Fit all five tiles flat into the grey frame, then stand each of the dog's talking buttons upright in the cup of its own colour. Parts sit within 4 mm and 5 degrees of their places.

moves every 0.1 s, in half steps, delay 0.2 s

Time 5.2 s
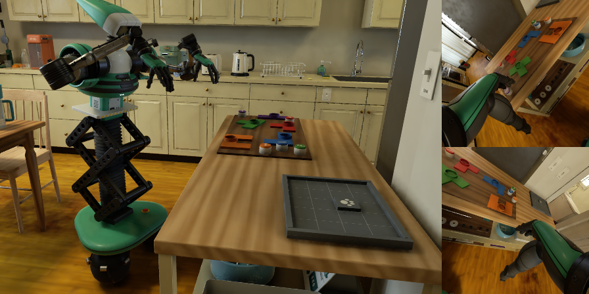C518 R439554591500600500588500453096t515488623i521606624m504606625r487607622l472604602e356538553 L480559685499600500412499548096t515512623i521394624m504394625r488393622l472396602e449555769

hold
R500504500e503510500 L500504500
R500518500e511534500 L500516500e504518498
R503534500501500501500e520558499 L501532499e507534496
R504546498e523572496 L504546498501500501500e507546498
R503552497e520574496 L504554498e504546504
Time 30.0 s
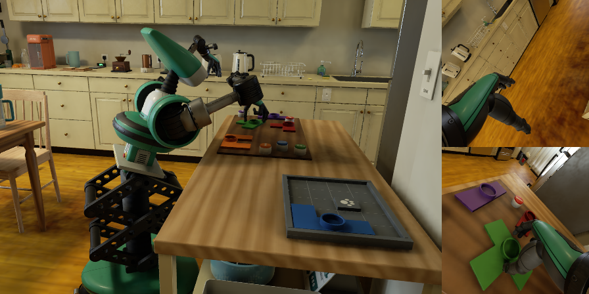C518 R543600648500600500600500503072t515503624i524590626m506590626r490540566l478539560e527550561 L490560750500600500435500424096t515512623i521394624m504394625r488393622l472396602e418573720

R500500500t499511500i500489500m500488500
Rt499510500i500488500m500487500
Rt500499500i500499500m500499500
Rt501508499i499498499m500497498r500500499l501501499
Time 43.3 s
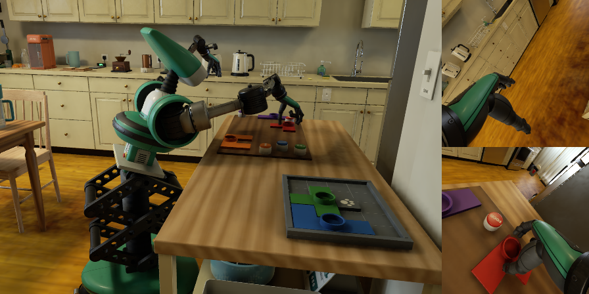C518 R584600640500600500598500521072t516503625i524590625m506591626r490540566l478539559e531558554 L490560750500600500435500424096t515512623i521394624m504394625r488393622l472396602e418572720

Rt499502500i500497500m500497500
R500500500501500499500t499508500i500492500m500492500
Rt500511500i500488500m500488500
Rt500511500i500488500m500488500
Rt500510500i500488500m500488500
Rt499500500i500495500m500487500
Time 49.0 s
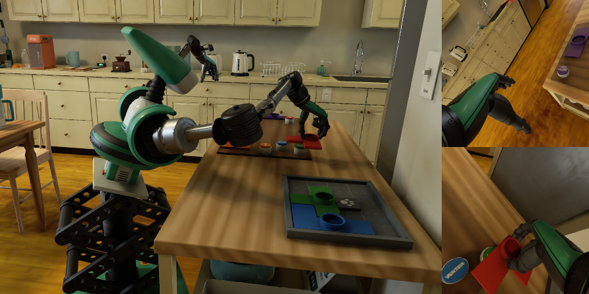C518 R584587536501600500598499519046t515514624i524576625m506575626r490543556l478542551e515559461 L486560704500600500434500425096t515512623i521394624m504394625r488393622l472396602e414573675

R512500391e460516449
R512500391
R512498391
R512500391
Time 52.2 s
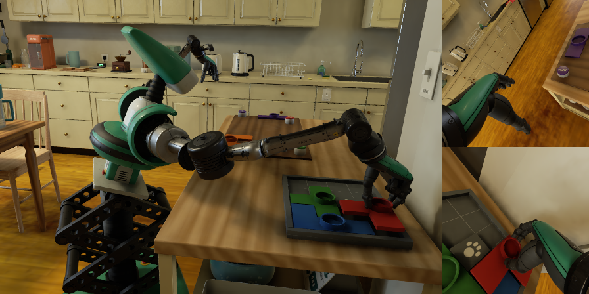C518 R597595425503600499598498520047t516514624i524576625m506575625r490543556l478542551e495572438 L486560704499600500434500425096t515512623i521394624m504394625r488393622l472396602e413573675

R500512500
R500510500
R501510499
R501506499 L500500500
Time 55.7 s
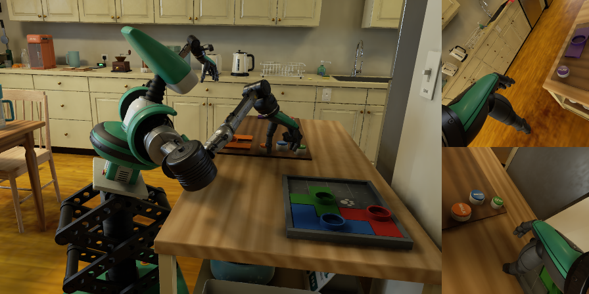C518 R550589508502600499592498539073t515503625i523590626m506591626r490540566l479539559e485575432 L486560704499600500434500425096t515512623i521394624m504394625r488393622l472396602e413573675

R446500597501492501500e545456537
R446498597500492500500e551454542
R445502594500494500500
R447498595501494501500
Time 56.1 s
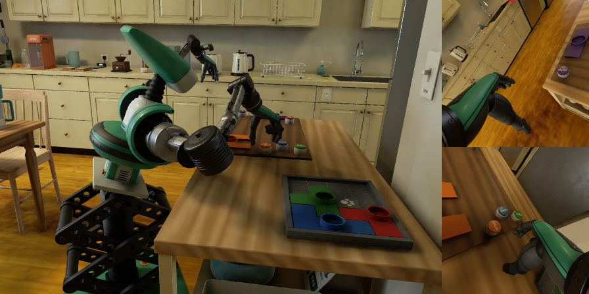C518 R538589529502600500590499544073t515503625i523590626m506591626r490540566l479539559e495568438 L486560704500600500434500425096t515512623i521394624m504394625r488393622l472396602e413572675

R446498597501492501500
R444500595501492501500
R445500594501494501500e543448586
R447500593501494501500e534448592
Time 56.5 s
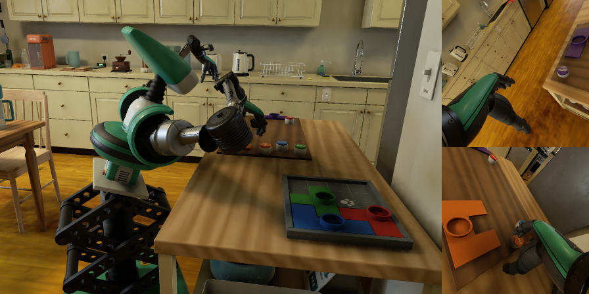C518 R525589551501600500587499548073t515503625i523590626m506591626r490540566l479539559e510556455 L486560704500600500434500425096t515512623i521394624m504394625r488393622l472396602e414573675

R449500587501494499500e529456590
R455504578501494499500e523468584
R467506559
R476512540501496501500
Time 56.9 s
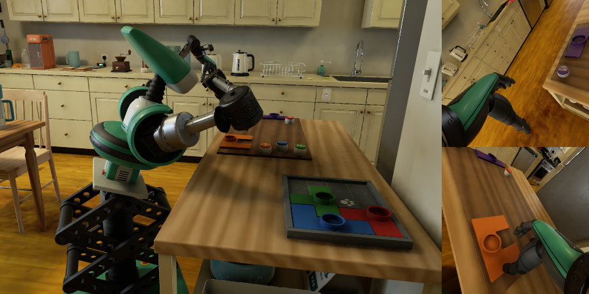C518 R516589568501600499586499552073t515503625i523590626m506591626r490540566l479539559e515549470 L486560704499600500434500425096t515512623i521394624m504394625r488393622l472396602e413573675

R488512519
R496510504
R500504500
hold
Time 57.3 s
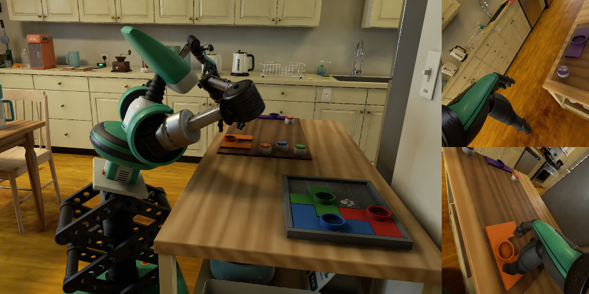C518 R512591575500600500585500553073t515503625i523590626m506591626r490540566l479539559e518546480 L486560704499600500434500425096t515512623i521394624m504394625r488393622l472396602e413572675

hold
hold
R501514499
R501528499
R501534499
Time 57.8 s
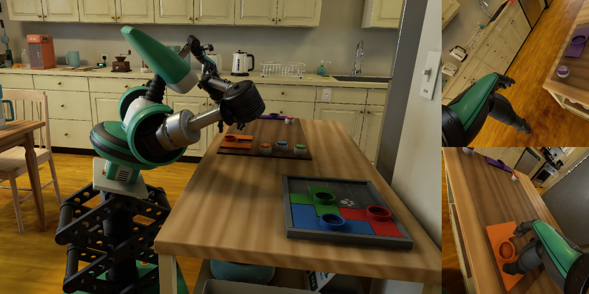C518 R512593575501600500585499553073t515503625i523590626m506591626r490540566l479539559e518547480 L486560704500600500434500425096t515512623i521394624m504394625r488393622l472396602e413572675

R501530499
R500522500
R500512500
hold
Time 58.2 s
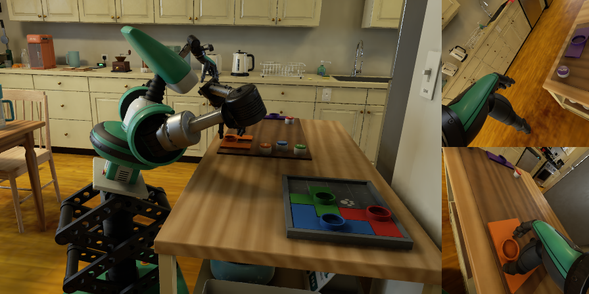C518 R512599575500600500585500553073t515503625i523590626m506591626r490540566l479539559e519549480 L486560704499600500434500425096t515512623i521394624m504394625r488393622l472396602e413572675

hold
R500500500
hold
Rt500502500i500498500m500497500
R500500500500502500500t500508500i500493500m500492500
Rt500511500i500489500m500488500
Rt500511500i500489500m500488500
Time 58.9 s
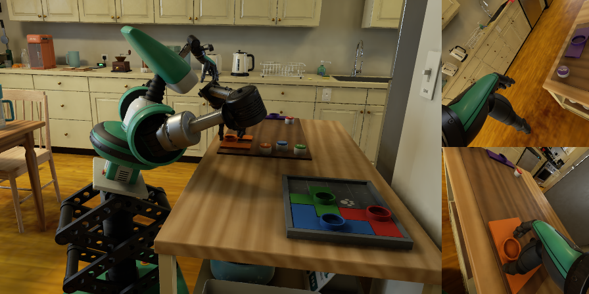C518 R512600575500600500585500553070t515504625i523589626m506589626r490540566l479539559e519549481 L486560704500600500434500425096t515512623i521394624m504394625r488393622l472396602e413572675

R499500499t500510500i500489500m500488500
Rt500498500i500488500m500487500
Rt500502499i500499499m500498499
Rt501513498i500498499m500498498r500500498l500500498
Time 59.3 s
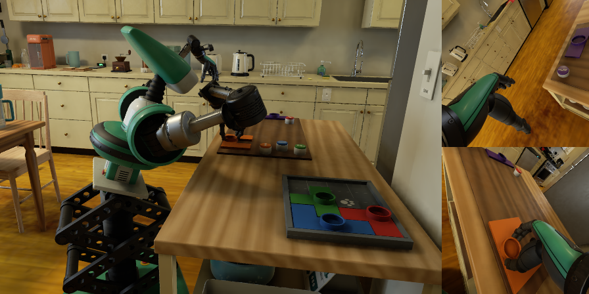C518 R512600575500600500585500553049t515513625i523578626m506577626r490540566l479539559e519549481 L486560704500600500434500425096t515512623i521394624m504394625r488393622l472396602e413572675

Rt501524497i499498499m500498498r500500497l501500497
R500498500t501522497i499493499m500493498
R499490501t501521497i499488498m499488497r500500497l501501497
R499478501i499487498r500500497e493486499
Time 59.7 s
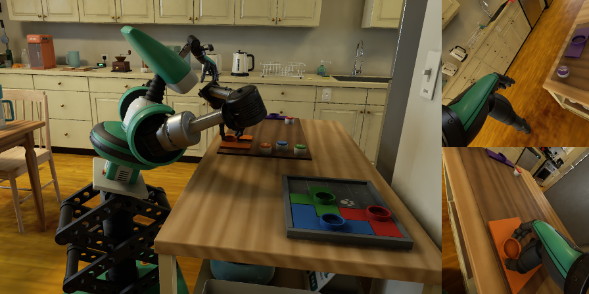C518 R512600575500600500585500553047t515515624i524578625m507576625r490540563l479539557e519549481 L486560704499600500434500425096t515512623i521394624m504394625r488393622l472396602e413572675

R500458500l500500498e490480493
R499444499m500489497r500500497l500500498e489480498
R499444499e489480500
R499456499i499489498r500501497l500501498
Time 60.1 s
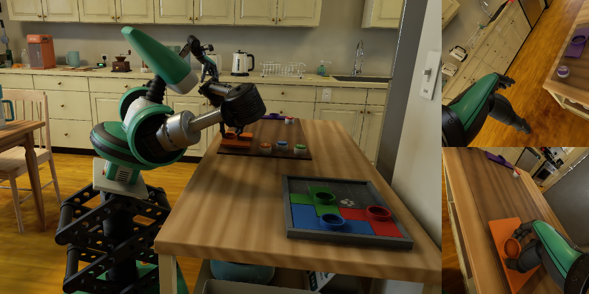C518 R512594575500600500585500553046t515514624i524576625m506575625r490540560l479540554e518546480 L486560704499600500434500425096t515512623i521394624m504394625r488393622l472396602e413573675

R500474500
R500488500
Rt502522496r500501499l500501499
hold
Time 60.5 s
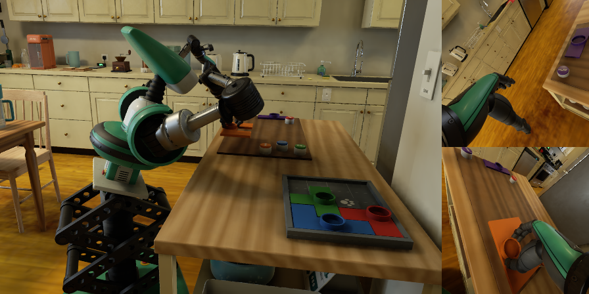C518 R512587575500600500585499553046t515514624i524576625m506575625r490541558l478540552e517544480 L486560704500600500434500425096t515512623i521394624m504394625r488393622l472396602e413573675

B500501500
Rt501521496r499501499l500501499 B503506500
B509517500
B516529500
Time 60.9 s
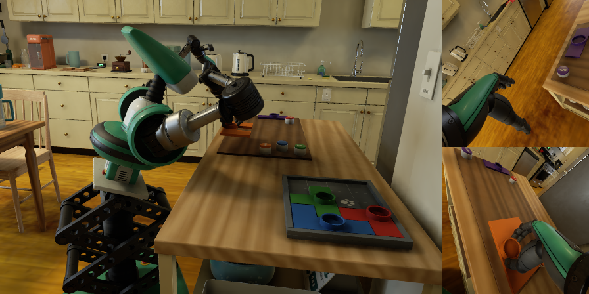C518 R512586575500600500585499553046t516514624i524576625m506575625r490542557l478541551e517544480 L486560704499600500434500425096t515512623i521394624m504394625r488393622l472396602e413573675

B521540500
B525548500
B528553499
B530555499
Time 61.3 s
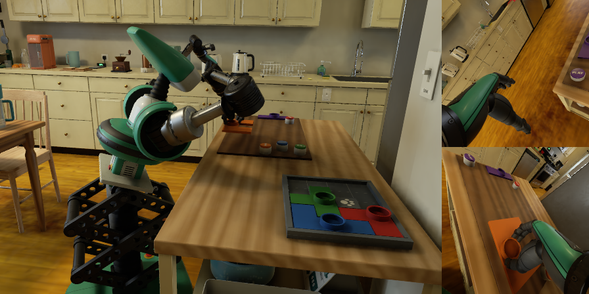C518 R514586590500600500585500553046t515514624i524576625m506575625r490542556l478542551e518544493 L488560719499600500434500425096t515512623i521394624m504394625r488393622l472396602e415573688

B530555500
B527552500
B524545500
B519536499
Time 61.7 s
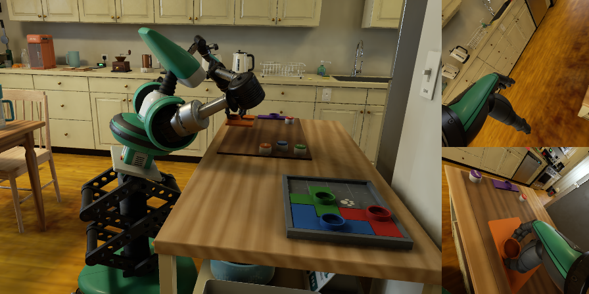C518 R518587619500600500585500553046t515514624i524576625m506575625r490542556l478542551e523544524 L493560748499600500434499425096t515512623i521394624m504394625r488393622l472396602e420573719

B513524500
B506512500
hold
R498498493
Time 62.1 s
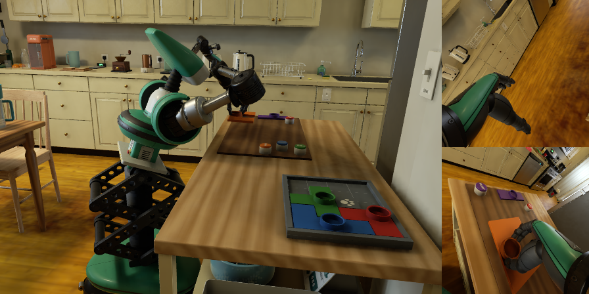C518 R520587632500600500585500553046t515514624i524576625m506575625r490542556l478542551e524544536 L495561761499600499434499425096t515512623i521394624m504394625r488393622l472396602e422573731

hold
hold
hold
hold
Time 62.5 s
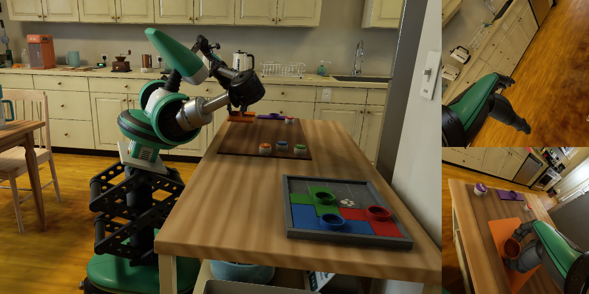C518 R520587631500600500585500552046t515514624i524576625m506575625r490542556l478542551e524544536 L494560760499600500434500425096t515512623i521394624m504394625r488393622l472396602e422573731

hold
R504498484500504500500
R509496470500508500500
R516496447500514500500
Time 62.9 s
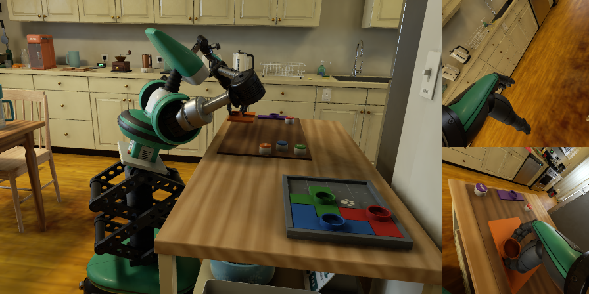C518 R520587630500600500586500552046t515514624i524576625m506575625r490542556l478542551e524544535 L494560760500600500434500425096t515512623i521394624m504394625r488393622l472396602e422573731

R523498428500520500500
R529498410500526500500e476522423
R533498400500528500500e466526414
R534498395500530500500e460532414
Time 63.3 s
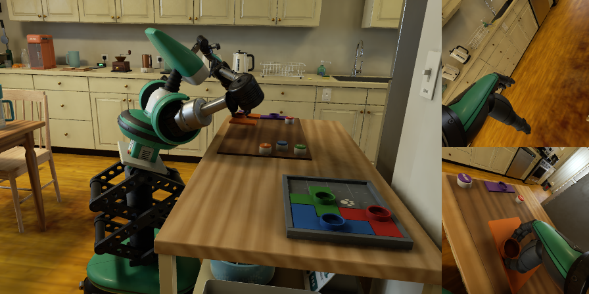C518 R524586619500600500591500542046t515514624i524576625m506575625r490542556l478542551e523547527 L494560760500600500434500425096t515512623i521394624m504394625r488393622l472396602e422573731

R536498394499530499500
R536498394499530499500
R534498395499530499500
R533498394499530499500
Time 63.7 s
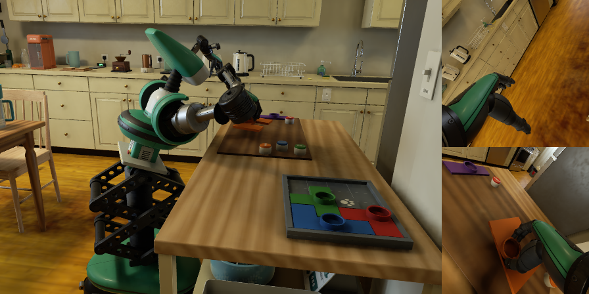C518 R533586594501600501598499519046t515514624i524576625m506575625r490542556l478542551e512557505 L494560760500600500434500425096t515512623i521394624m504394625r488393622l472396602e422573731

R534498393497530500500
R536498394499530501500
R534498395500530500500
R534498395499530499500
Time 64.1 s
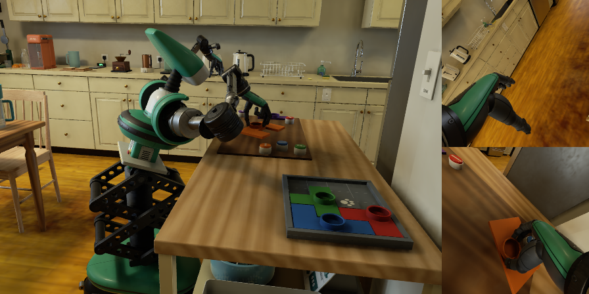C518 R539586575501600501600499500046t515514624i524576625m506575625r490542556l478542551e504565495 L494560760500600500434500425096t515512623i521394624m504394625r488393622l472396602e422573731

R536498394499530499500
R536498394497530500500
R536500394497530500500
R536498394499530499500
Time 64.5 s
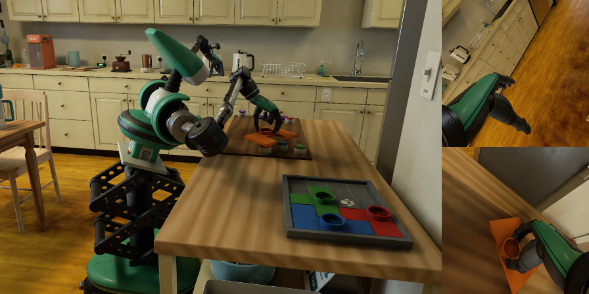C518 R546586553501600501598499478046t515514624i524576625m506575625r490542556l478542551e493575487 L494560760500600500434500425096t515512623i521394624m504394625r488393622l472396602e422573731

R536498394499530499500e467526488
R536498394499530499500e477524492 Le506504500
R534500395499530499500e481518496 Le497498497
R534496395499530499500e486510498
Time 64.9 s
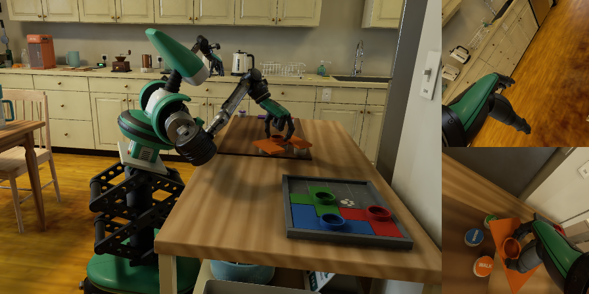C518 R553586530501600500591499458046t515514624i524576625m506575625r490542556l478542551e484580484 L494560760500600500434500425096t515512623i521394624m504394625r488393622l472396602e422573731

R536496394499530499500e490506499
R536500394499530499500e497504500
R537498395499530499500
R537500395497530500500
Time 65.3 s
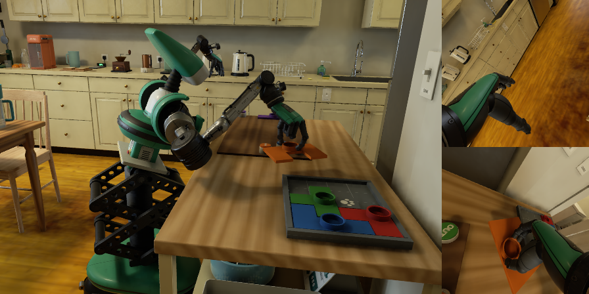C518 R562586506501600500578499437046t515514624i524576625m506575625r490542556l478542551e481584483 L494560760500600500434500425096t515512623i521394624m504394625r488393622l472396602e421572731

R537498395499530499500
R534498398499528499500
R532500407499526499500
R527506424497522497500
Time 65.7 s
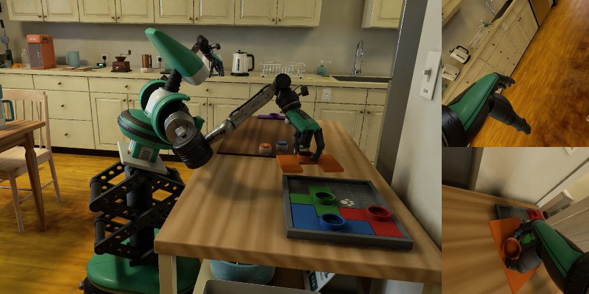C518 R568586486501600500565499424046t515514624i524576625m506575625r490542556l478542551e482583483 L494560760499600500434500425096t515512623i521394624m504394625r488393622l472396602e421572731

R521510445497516497500
R512512470497510500500
R505510488
R501506499499500499500
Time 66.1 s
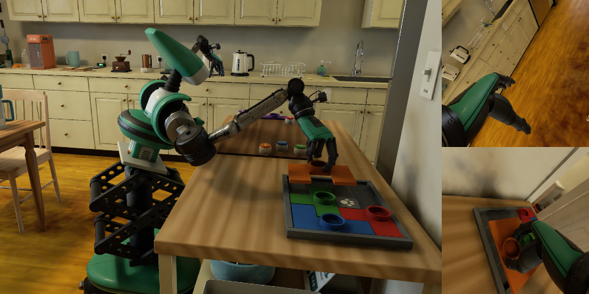C518 R573588472501600500553499415046t515514624i524576625m506575625r490542556l478542551e484581484 L494560760500600500434500425096t515512623i521394624m504394625r488393622l472396602e421572731

R501504501
hold
Rt502522496r500501500
hold
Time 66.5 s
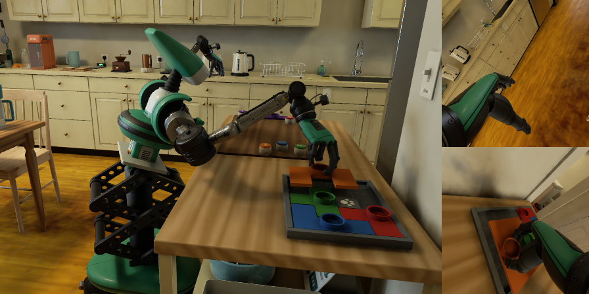C518 R573590471501600499553498415046t515514624i524576625m506575625r490542556l478542551e484581484 L494560760500600500434500425096t515512623i521394624m504394625r488393622l472396602e421572731

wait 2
R499502504497498503500
R499510507496498507500
R500520506
R499526501
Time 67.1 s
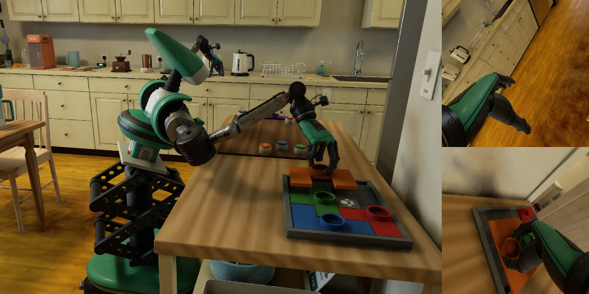C518 R573591472499600497554498416046t516514624i524576625m506575625r490543556l478542551e484580484 L494560760500600500434500425096t515512623i521394624m504394625r488393622l472396602e421572731

R499526499
R499522499e494510500
R500516500e496508502
R500510500e496508502
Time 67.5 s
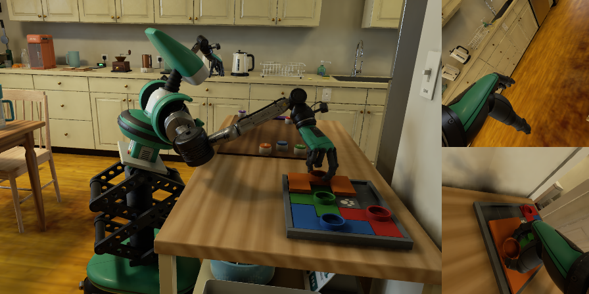C518 R573597472498600497554499416046t516514624i524576625m506575625r490543556l478542551e483582484 L494560760500600500434500425096t515512623i521394624m504394625r488393622l472396602e422573731

R500506500
R499508499
hold
R500500500
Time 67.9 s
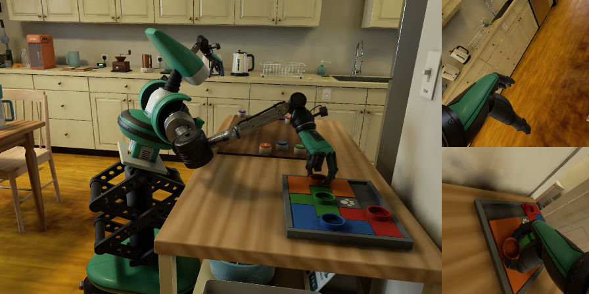C518 R573599472498600497554499416046t516514624i524576625m506575625r490543556l478542551e482583484 L494560760500600500434500425096t515512623i521394624m504394625r488393622l472396602e421572731

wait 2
Rt501511499i499494500m500495499
Rt499500500i500499500m500499500
R500496500t500499500i500501500m500501500
R500494500t500499500i500502500m500502500
R500490500t500499500i500502500m500502500
R499482501t500498500i500503500m500503500
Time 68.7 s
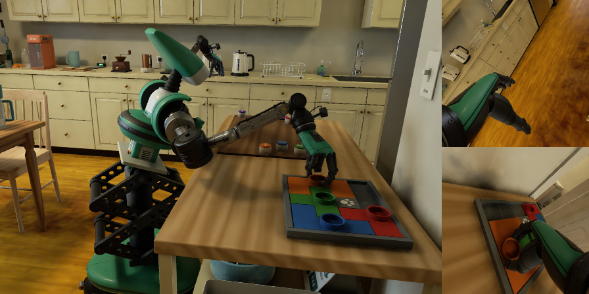C518 R573599472498600497554499416050t515512624i524578626m506576626r490543556l478542551e482583484 L494560760499600500434500425096t515512623i521394624m504394625r488393622l472396602e421573731

R497468503t500493500i500508500m500509500r500498503l501498503
R497458509500498500500t500491500i500511500m500512500r500497504l500499503
R499460537500490500500t500493500r500498506l500499503
R500470568500484500500t500497500l501497504
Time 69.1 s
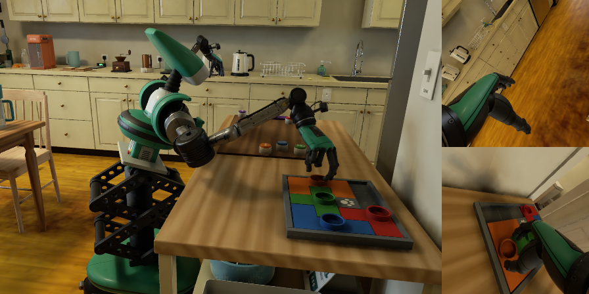C518 R573593473499600497554498416065t515506625i524586626m506585626r490541559l478541553e484581484 L494560760500600500434500425096t515512623i521394624m504394625r488393622l472396602e421572731

R501484593500478500500l501498504
R500494606500474500500r500500502
R500498612500474500500r500500502
R498498613501474501500r500500502l500500502
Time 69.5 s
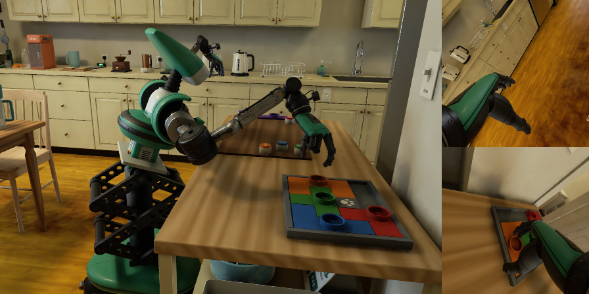C518 R573589488499600497564498423072t515503625i524590626m506590626r490540563l479539557e485580485 L494560760499600500434500425096t515512623i521394624m504394625r488393622l472396602e421572731

R498498613501474501500r500500502
R500498612501474501500r500500502
R498500610501474501500
R498500610503472500500
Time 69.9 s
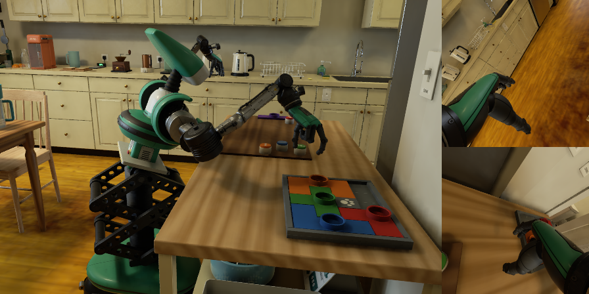C518 R573589515499600496579498439072t515503625i524590626m506590626r490540565l478539559e491577487 L494560760499600500434500425096t515512623i521394624m504394625r488393622l472396602e421573731

R500498612501472499500
R500500612501474499500e540474524
R500500612501474501500e539470528 Le500502503
R498498610501474501500e542466531
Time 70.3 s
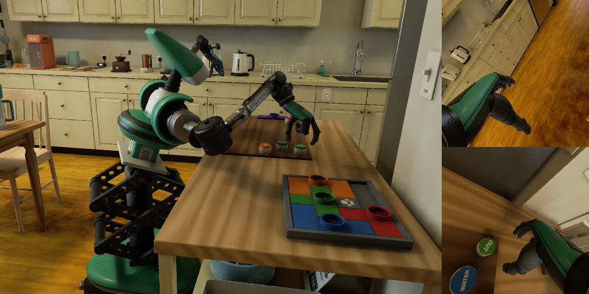C518 R573589535500600497588498453072t515503625i524590626m506590626r490540566l478539559e496574489 L494560760499600500434500425096t515512623i521394624m504394625r488393622l472396602e421573731

R500498612501474499500
R500498612501474499500
R498500610501474501500
R498498610501472501500e543470548
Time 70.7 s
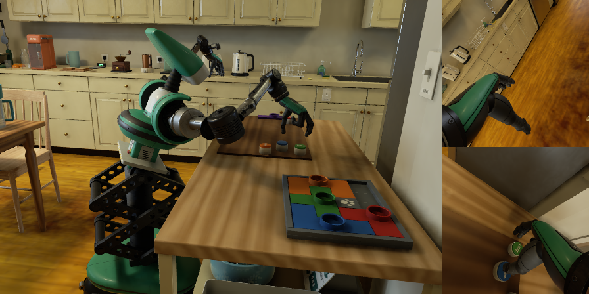C518 R573589559501600497596498471072t515503625i524590626m506590626r490540566l478539559e506567496 L494560760500600500434500425096t515512623i521394624m504394625r488393622l472396602e421572731

R500498612503472500500
R500498612501474499500
R500500612501474499500
R498500610503474500500e538478568
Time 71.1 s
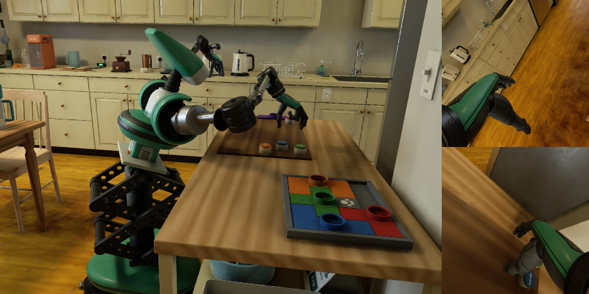C518 R573589583500600498599499490072t515503625i524590626m506590626r490540566l478539559e516561507 L494560760499600500434500425096t515512623i521394624m504394625r488393622l472396602e422573731

R498498610503474500500e534478570
R498498610501474499500e531482572
R500498612501474499500e528486575
R500500612501474501500e526492578
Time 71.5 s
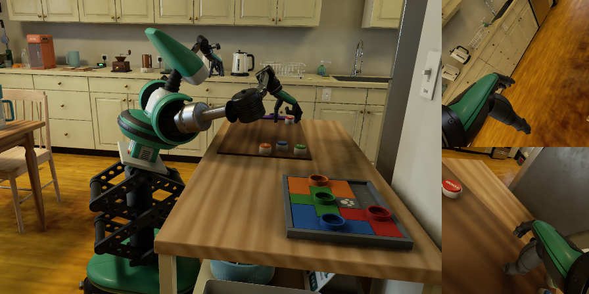C518 R573589609501600498599499511072t515503625i524590626m506590626r490540566l478539559e526556525 L494560760500600500434500425096t515512623i521394624m504394625r488393622l472396602e421573731

R500498612503472500500e521494580
R500500609501472499500e517496581
R500498609501474499500e512498584
R498498610501474499500e507498589
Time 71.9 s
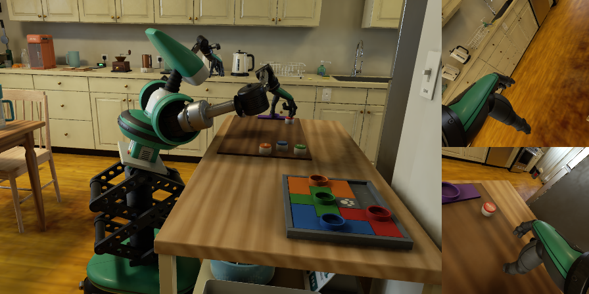C518 R573589633500600499595500531072t515503625i524590626m506590626r490540566l478539559e531554543 L495560760499600500434500425096t515512623i521394624m504394625r488393622l472396602e422573731

R500500612503474500500
R503496612503474500500
R501498610501474499500
R500498609501474499500
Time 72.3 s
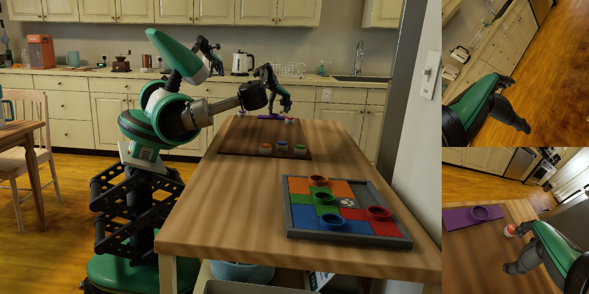C518 R572589657500600499588501548072t515503625i524590626m506590626r490540566l478539559e531555563 L494560760499600500434500425096t515512623i521394624m504394625r488393622l472396602e422573731

R499500600501476499500e474508596
R500504591501478499500
R501506569503484497500
R502512545501490499500
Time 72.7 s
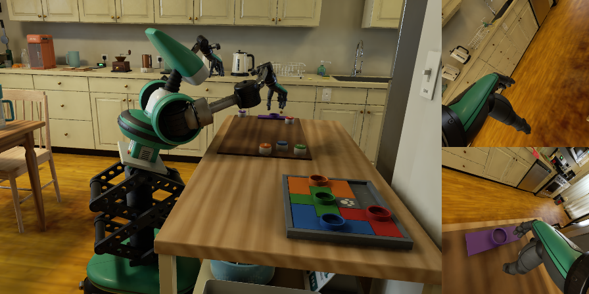C518 R572589678500600499578501563072t515503625i524590626m506590626r490540566l478539559e526557584 L494560760499600500434500425096t515512623i521394624m504394625r488393622l472396602e422573731

R504510523501494499500
R502508507
R501504499
hold
